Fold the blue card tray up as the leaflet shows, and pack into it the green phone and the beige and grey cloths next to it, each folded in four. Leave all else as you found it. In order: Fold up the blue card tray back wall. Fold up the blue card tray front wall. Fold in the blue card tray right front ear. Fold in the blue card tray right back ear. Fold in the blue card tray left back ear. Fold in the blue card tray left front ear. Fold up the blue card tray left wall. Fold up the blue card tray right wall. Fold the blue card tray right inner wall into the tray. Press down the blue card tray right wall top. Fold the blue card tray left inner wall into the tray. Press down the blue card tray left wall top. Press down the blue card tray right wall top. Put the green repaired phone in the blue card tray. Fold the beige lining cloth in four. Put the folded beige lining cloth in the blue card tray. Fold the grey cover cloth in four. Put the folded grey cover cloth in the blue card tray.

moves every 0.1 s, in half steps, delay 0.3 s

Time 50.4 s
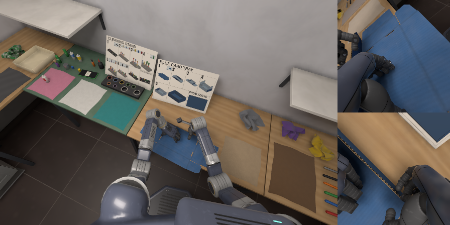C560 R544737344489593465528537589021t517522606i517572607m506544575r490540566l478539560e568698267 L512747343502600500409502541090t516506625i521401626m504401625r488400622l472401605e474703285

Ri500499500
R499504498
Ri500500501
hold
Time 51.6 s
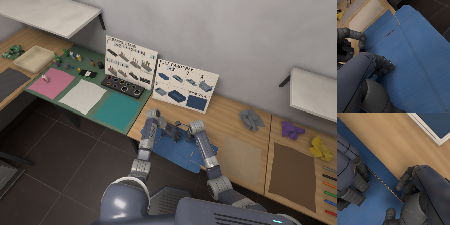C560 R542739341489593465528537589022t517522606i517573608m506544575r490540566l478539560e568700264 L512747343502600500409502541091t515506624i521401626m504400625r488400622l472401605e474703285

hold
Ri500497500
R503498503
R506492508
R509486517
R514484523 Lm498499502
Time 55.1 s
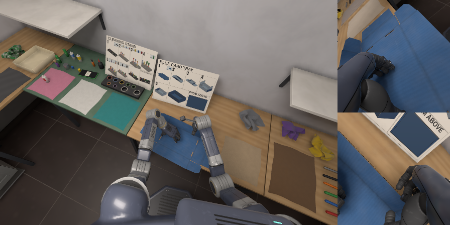C560 R548726347495599484524517596027t516518606i516576607m506544575r490540566l478539560e571703260 L512747343502600500409501541091t515506624i521401626m504400625r488400622l472401605e474702285

R468500428527492494500 Lm498499502
R464506431526492495500
R459514433524492497500
R455528434522492496500
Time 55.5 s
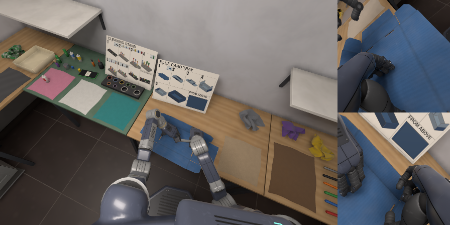C560 R542725329501600507519493598028t516517606i517576607m506544575r490540566l478539560e575710238 L512747343502600501409502541091t515506624i521401626m504401625r488400622l472401605e474702285

R452538437522494496500 Lt498498500
R450546443523494499500 Lm499498502
R454552451523492499500
R463558462522492496500 Lt498498500
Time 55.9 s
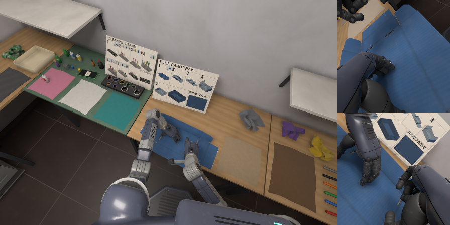C560 R533729315503597525513474596028t516517606i517576607m506544575r490540566l478539560e582711222 L512747343502600501409502541091t515506624i521401626m504401625r488400622l472401605e474702285

R474562475521494498500
R487570488515496500500
R498572499506496500500
R506550514
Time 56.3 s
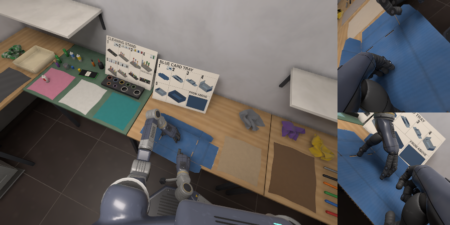C560 R524740305503590543507457590028t516517606i517576607m506544575r490540566l478539560e587710215 L512747343502600501409502541091t515507624i521401626m504401625r488400622l472401605e474702285

R509522526500500500500 Lt498497501
R509506532
R509502532 Lm499498503
R506502521
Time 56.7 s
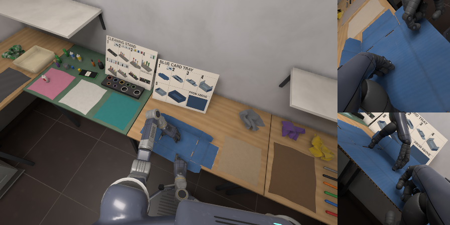C560 R523752306502588547505453588028t516517606i517576607m506544575r490540566l478539560e586710216 L512747343502600501409502541091t515507624i521401626m504400625r488400622l472401605e474702285

hold
Lm499498502
hold
R501498502
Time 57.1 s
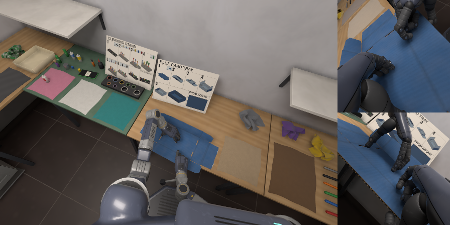C560 R525753311502588547505453588028t516517606i517576607m506544575r490540566l478539560e585710217 L512747343502600501409502541091t515506624i521401626m504400625r488400622l472401605e474702285

R501492504
R501486504
R501482504 Lt499497500
R501480504
R501476504 Lm499498501
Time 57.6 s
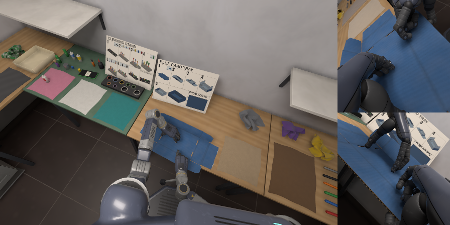C560 R525751311502588547505453588028t516517607i517576607m506544575r490540566l478539560e585710216 L512747343503600500409502541091t515506624i521401626m504400626r488400622l472401605e474702285

R502472507
R505468512
R506466514
R507468517t500502498
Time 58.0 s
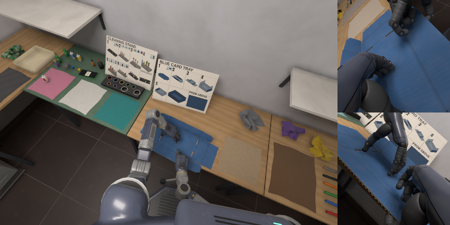C560 R525748311502588547505453588029t516516607i517576607m506544575r490540566l478539560e585710216 L512747343503600500409502541091t515506624i521401626m504400626r488400622l472401605e474703285

R511472518t500503498 Lt499497501
R514476523
R513480525t499503497
R515484527t498503497
